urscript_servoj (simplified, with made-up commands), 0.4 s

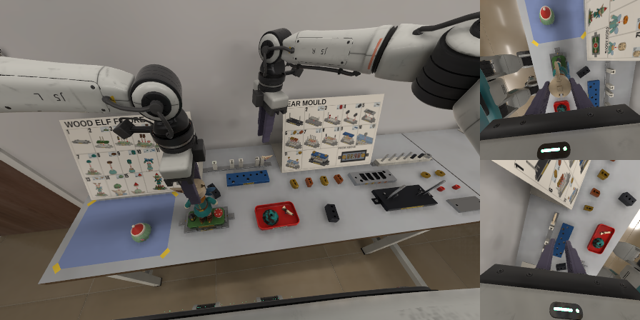R joints 106 17 -111 63 -69 83 -62, 576 -127 959, 0 0 -100, -97 -24 0, 27. L joints 109 30 -104 114 -77 80 -7, 381 89 952, 0 0 -100, 100 4 0, 50. Torso joints 349. Base. Head -5 48. Camera 149 -7 1316, 67 -6 -74, -9 -100 0
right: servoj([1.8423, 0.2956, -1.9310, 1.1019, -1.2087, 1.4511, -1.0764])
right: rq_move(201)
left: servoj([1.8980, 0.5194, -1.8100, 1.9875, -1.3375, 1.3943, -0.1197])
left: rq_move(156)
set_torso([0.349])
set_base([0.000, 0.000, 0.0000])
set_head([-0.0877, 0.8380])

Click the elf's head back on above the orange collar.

right: servoj([1.7587, 0.2918, -1.9600, 0.9632, -1.2295, 1.4021, -1.0042])
left: servoj([1.8918, 0.5234, -1.8137, 1.9913, -1.3480, 1.3861, -0.1202])
left: rq_move(175)
